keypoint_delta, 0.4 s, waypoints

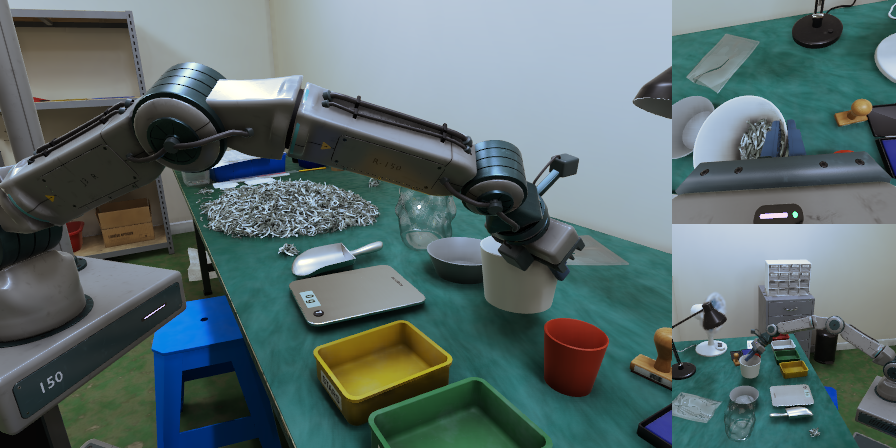R 312 272 560, 60 71 37, 46 7 -89, 9. Camera 389, -1 32 95, 100 4 0

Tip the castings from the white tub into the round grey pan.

R491450556510520443501508460
